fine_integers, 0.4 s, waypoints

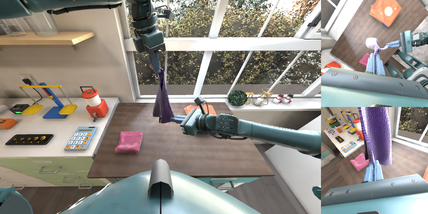R 432 -61 1005, 53 71 -47, 80 -60 0, 3. L 494 15 1212, 12 -19 -97, -90 -44 -2, 3. Base. Head 0 43. Camera 112 0 1379, 73 0 -68, 0 -100 0
43194,-6070,100518,-21073,-10511,-12646,293,49382,1521,121167,25677,-15991,3061,265,0,0,0,12,7528

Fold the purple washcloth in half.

43786,-8106,101779,-21500,-12428,-11205,329,48921,2341,119743,25210,-16714,2827,66,-7,-9,0,12,7534
